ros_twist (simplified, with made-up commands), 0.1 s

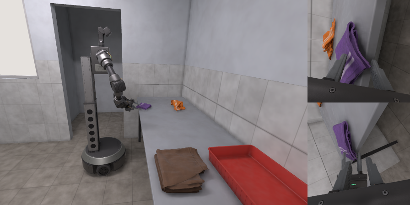R 370 -190 55, 59 66 -46, -31 -34 -89, 30. L 444 -53 18, 88 -24 -41, -39 11 -91, 50. Base. Camera 186 -1798 638, 25 92 -30, 97 -24 4

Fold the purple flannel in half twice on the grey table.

right_twist: {linear: {x: 0.000, y: 0.000, z: 0.000}, angular: {x: 0.00, y: 0.00, z: 0.00}}
right_gripper: {position: 0.030}
left_twist: {linear: {x: 0.003, y: -0.002, z: 0.000}, angular: {x: 0.00, y: 0.00, z: 0.00}}
left_gripper: {position: 0.042}
cmd_vel: {linear: {x: 0.000, y: 0.000}, angular: {z: 0.00}}
